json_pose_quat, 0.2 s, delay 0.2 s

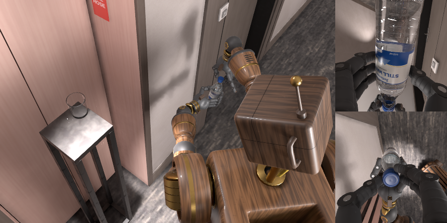R 763 -83 1133, 6 8 -100, -76 -65 -9, 30, tips 0 -25 145, 23 14 147, 0 23 146, -23 101 130. L 766 -71 1023, 55 -83 -4, 83 55 10, 52, tips 0 37 144, 23 -33 146, 0 -33 146, -23 -33 147. Camera -302 346 2295, 60 -9 -79, -12 -99 2
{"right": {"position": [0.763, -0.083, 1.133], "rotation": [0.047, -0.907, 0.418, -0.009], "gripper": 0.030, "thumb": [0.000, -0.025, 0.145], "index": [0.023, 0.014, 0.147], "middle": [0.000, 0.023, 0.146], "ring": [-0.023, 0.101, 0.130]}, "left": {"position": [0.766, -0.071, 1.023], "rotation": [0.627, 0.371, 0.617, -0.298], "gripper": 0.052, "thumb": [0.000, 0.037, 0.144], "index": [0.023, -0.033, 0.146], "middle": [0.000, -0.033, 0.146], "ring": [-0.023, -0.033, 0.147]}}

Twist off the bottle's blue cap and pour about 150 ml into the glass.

{"right": {"position": [0.762, -0.083, 1.133], "gripper": 0.031, "thumb": [0.000, -0.024, 0.145], "index": [0.023, 0.006, 0.147], "middle": [0.000, 0.024, 0.146], "ring": [-0.023, 0.102, 0.130]}, "left": {"position": [0.765, -0.071, 1.024], "rotation": [0.627, 0.372, 0.616, -0.298], "gripper": 0.037, "thumb": [0.000, 0.017, 0.140], "index": [0.023, -0.021, 0.144], "middle": [0.000, -0.021, 0.144], "ring": [-0.023, -0.023, 0.145]}}
